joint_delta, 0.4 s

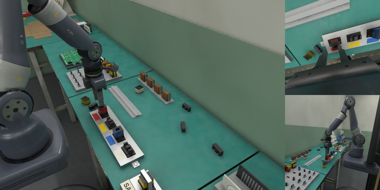R joints -20 27 117 0 37 18, 349 107 88, -2 0 -100, 4 -100 0, 38. Torso joints 508. Base. Camera 170 -627 618, 38 72 -58, 87 -49 -5

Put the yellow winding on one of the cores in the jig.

R345551470497474528510 B500500500
